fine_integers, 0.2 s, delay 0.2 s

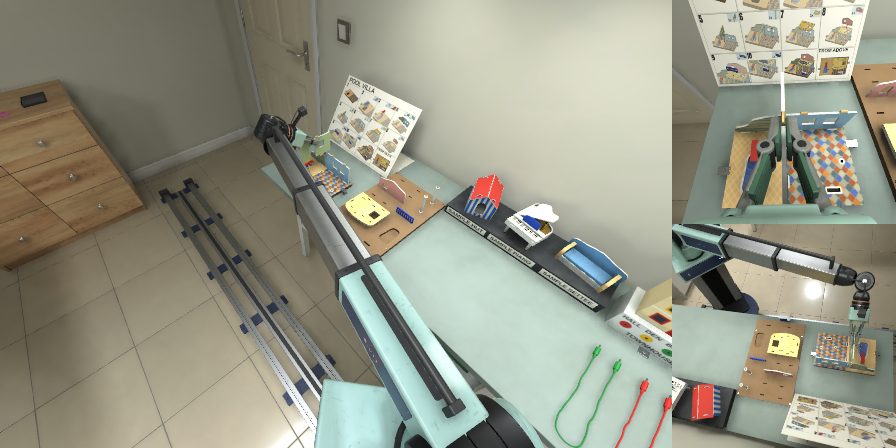R 958 381 164, 61 -55 -57, -68 -74 -1, 4. Base. Camera 32 180 789, 64 8 -77, 13 -99 0
95799,38123,16379,23494,-9210,12334,351,0,0,0

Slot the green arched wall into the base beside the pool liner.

95815,38301,15726,23524,-9172,12288,0,20,12,-1
